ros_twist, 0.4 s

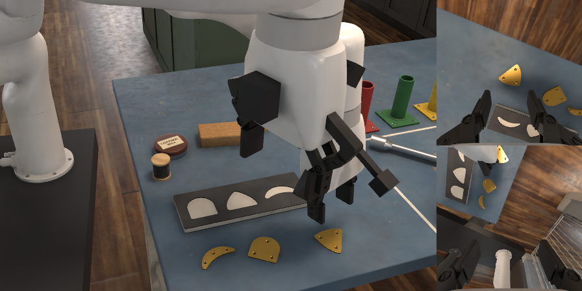R 435 -158 268, 0 0 -100, 51 -86 0, 89. L 570 -23 77, 10 -7 -99, -88 -47 -6, 59. Camera 295 -551 584, 14 80 -58, 99 -17 1

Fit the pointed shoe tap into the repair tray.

right_twist: {linear: {x: 0.000, y: 0.000, z: 0.000}, angular: {x: 0.00, y: 0.00, z: 0.00}}
right_gripper: {position: 0.089}
left_twist: {linear: {x: 0.018, y: -0.024, z: -0.083}, angular: {x: 0.14, y: 0.20, z: -0.14}}
left_gripper: {position: 0.059}
